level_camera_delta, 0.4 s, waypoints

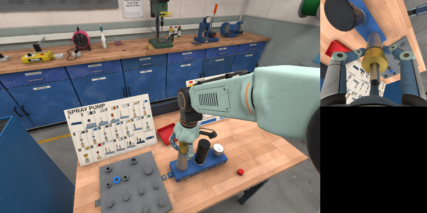R 95 497 348, -1 100 1, -73 0 -69, 39, tips 0 -28 145, 29 14 146, -17 14 145. Base. Camera 669, 0 63 78, 100 0 0

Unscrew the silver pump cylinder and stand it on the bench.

R503500497500403498485t500523490i468478481m523492487 B500500500
